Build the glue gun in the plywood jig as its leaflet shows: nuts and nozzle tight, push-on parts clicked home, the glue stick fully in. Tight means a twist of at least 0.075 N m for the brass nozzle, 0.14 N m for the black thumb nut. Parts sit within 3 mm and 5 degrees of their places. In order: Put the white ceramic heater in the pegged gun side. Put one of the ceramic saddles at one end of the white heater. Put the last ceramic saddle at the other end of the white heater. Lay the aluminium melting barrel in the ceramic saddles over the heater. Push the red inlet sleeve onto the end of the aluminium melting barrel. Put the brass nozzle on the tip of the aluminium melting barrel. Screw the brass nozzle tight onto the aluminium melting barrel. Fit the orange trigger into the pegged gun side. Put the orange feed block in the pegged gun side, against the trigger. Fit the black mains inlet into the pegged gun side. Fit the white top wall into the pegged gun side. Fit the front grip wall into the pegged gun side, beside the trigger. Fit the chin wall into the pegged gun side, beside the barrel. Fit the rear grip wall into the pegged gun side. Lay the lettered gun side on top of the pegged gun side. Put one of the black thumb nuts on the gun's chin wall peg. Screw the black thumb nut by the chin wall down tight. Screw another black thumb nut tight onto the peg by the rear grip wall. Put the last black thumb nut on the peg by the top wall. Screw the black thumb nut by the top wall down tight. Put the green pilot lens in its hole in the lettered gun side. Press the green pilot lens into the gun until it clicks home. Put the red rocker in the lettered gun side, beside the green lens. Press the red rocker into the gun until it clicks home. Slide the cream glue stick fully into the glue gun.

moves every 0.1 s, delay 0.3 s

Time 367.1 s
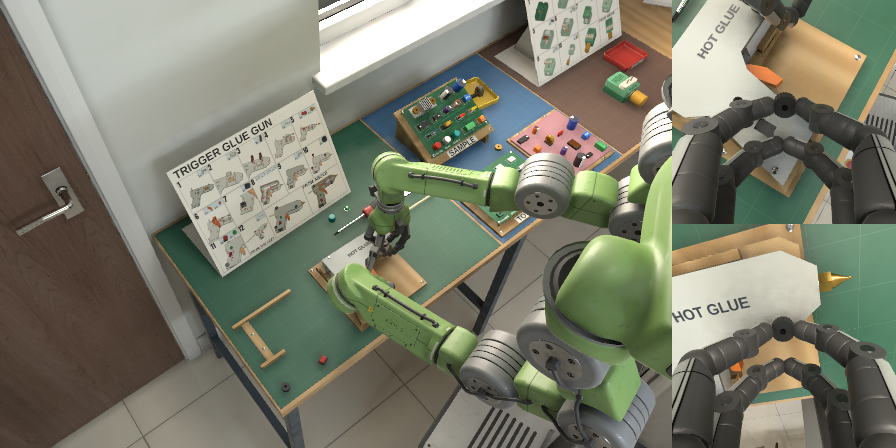C555 R528797444503600493589500545016t517484646i518516646m482507647r482493647e595712422 L517795415520585549592500462013t518515646i518486646m482494643r482506643e563725337

R505496503500464500500t501493501i500507500m500514500r500487500 L491488487481509513500t500492497i497510497
R506494505500447500500t501497501i500504501r500489500 L488495484476511515500t500491497i497511496m500503499r500497499
R506494507500440500500t500501500i500500501 L487499484474511515500t500491496i497513495m500505499r500495498
R503489506501453502500m500503500 L489503486476510513500t500490496i497514495m500505498
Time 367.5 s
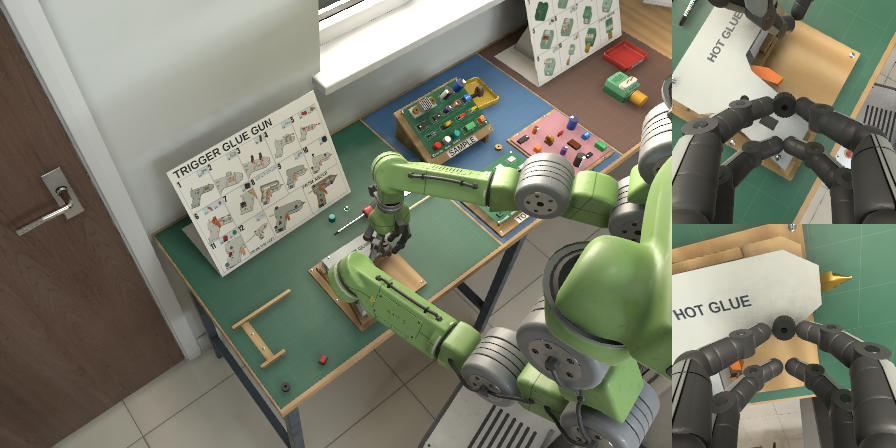C555 R528796445504600494582500557026t518479646i518521646m482513647r482487646e595712422 L515789412515591539590503457014t518515647i518485646m482493643r482507643e563721338

R499480504503478505500t500501500i500499500 L491504488480509510500i497514495
R491477504506497513500t500505500i500495500m500494500r500506500 L495502491486506506500i497514495
R480481507509506524500t500510500i500489500m500489500r500510500 L498500495493503503500i497514494
R473491509511509531500t500503499i500493498m500494498r500506498 Li497514494
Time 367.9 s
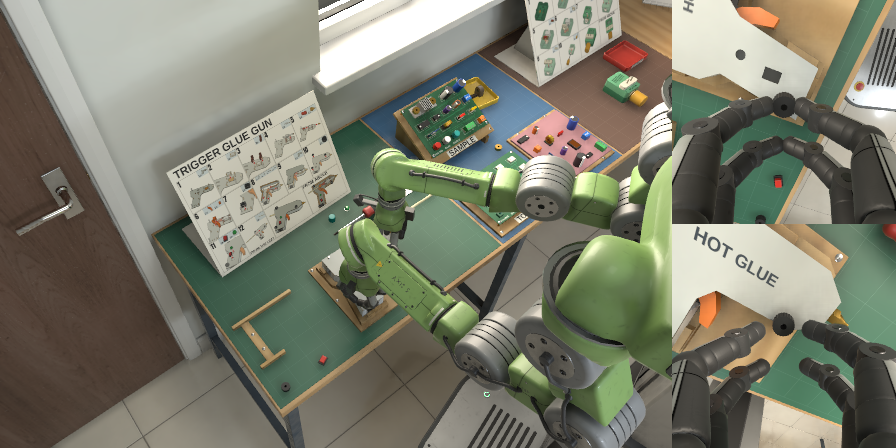C555 R529792447505600498525500597029t518478646i518522647m482522647r482479646e598713420 L510790405500600504582503443013t518514646i518485646m482494643r482506643e560719345

R471500510511509532500t500512495i500480492m500482492r500518492 Li497514494
R477509508508507527500t500503500i500496500m500497500r500503500 Li497514495
R487517505505504519500t500501502r500499503 Li497514495
R496520502503502510500t500496502i500504503r500496503 Li497514495
